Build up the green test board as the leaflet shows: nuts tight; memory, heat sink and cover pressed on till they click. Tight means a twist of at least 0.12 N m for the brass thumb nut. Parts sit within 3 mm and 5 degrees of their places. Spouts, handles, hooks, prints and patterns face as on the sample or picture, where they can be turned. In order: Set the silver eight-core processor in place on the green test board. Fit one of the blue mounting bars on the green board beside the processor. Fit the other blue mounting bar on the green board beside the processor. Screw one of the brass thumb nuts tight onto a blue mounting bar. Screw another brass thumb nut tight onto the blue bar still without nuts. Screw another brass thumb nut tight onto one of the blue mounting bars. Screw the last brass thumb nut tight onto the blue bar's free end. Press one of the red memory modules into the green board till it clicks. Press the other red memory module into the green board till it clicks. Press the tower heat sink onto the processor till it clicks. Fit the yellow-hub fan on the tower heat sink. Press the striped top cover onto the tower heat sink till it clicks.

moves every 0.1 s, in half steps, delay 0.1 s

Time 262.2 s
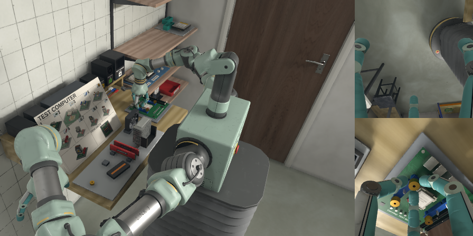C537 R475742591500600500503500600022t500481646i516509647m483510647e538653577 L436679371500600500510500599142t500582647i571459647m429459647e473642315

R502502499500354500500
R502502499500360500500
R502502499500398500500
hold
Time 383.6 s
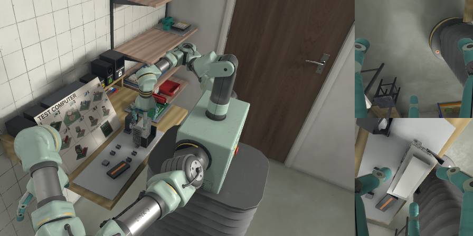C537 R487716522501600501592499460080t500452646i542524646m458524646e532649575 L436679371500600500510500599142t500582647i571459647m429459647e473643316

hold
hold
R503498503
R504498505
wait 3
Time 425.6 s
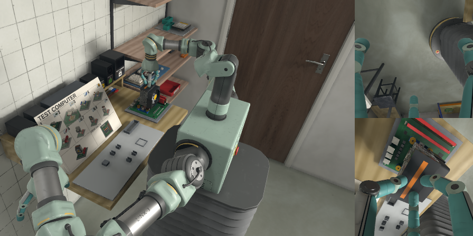C537 R487709598500600500591500459025t500479646i518510646m482510646e556646580 L436679371500600500510500599142t500582647i571459647m429459647e473643316

R502522499
R502526499i500500501m499501501
R502532499499498498500
R503536501t500504499i495497498m505497498
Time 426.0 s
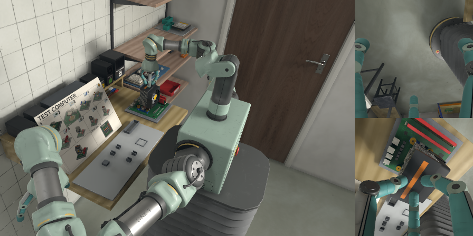C537 R487709598499600501591501458026t500480646i519511646m483510646e555646580 L437679370500600500510500599142t500582647i571459647m429459647e473643316

R503540501t500508497i490494496m510494496
R504546500t500511495i484491493m515491493
R508548499t500511496i486491493m514491493
R513548495t500507498i492495496m507495496
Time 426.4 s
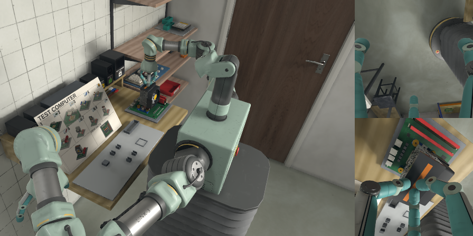C537 R485711599497600502591503459002t500488640i506504640m494503640e555647580 L436679371501600500510500599142t500582647i571459647m429459647e473643316

R505498502500500500500t500502502i498499500m502499500 L505496502
Rt500499504i501501502m499501502
Rt500499503
R505502502i499500500m500501500
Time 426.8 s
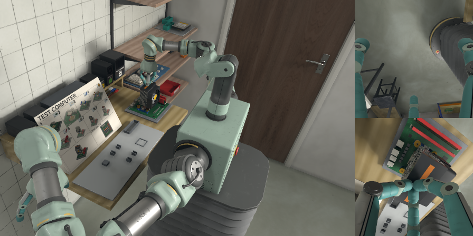C537 R485710599497600502591504459002t500489642i508504642m493503642e555647580 L436679371500600500510500599142t500582647i571459647m429459647e473643316

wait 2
R504500500t500491505i509506505m490506505
R509488501499500498500t500480505i517510505m483510505
R513472499499500496500t500468504i524514504m476514504
R523446493496500495500t500469501i526515502m475515502
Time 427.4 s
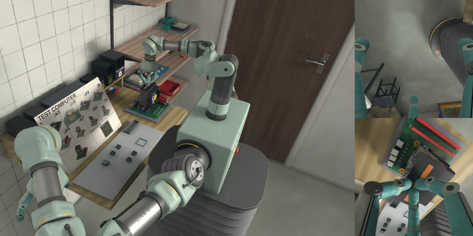C537 R486709599497600502591503459025t500477646i517509645m483509645e556646580 L436679371500600500510500599142t500582647i571459647m429459647e473643316

R532420488496500495500t500489499i515509500m485509500
R541404480t500501500i505503500m495503500
R547404478t500506500i499499500m501500500
R541420480499500498500i498499500m502499500
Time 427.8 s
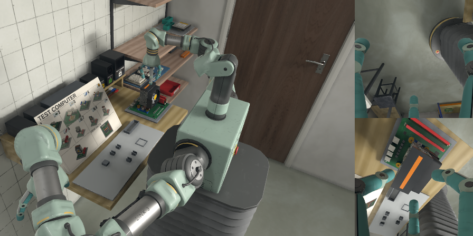C537 R490698597500600500591500459065t500460647i535520646m465520646e561641580 L436679371500600500510500599142t500582647i571459647m429459647e473643316

R533442485
R520466490
hold
hold
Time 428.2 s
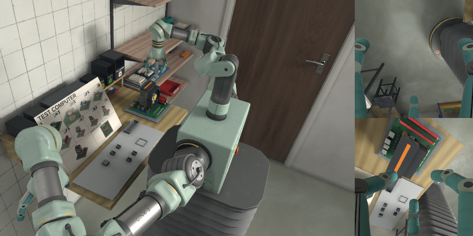C537 R495689595500600500591500459061t500462646i534519646m467519646e564638580 L436679371500600500510500599142t500582647i571459647m429459647e473643316

hold
hold
hold
hold
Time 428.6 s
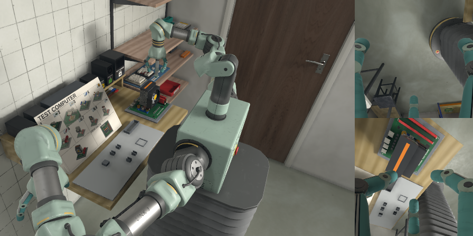C537 R496688595500600500591500459061t500462646i534519646m467519646e564638580 L436679371500600500510500599142t500582647i571459647m429459647e473643316

hold
hold
hold
hold
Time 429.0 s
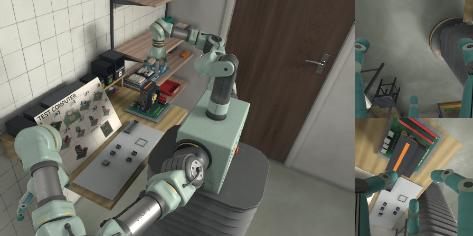C537 R496688595500600500591500459061t500462646i534519646m467519646e564638580 L436679371500600500510500599142t500582647i571459647m429459647e473643316

done
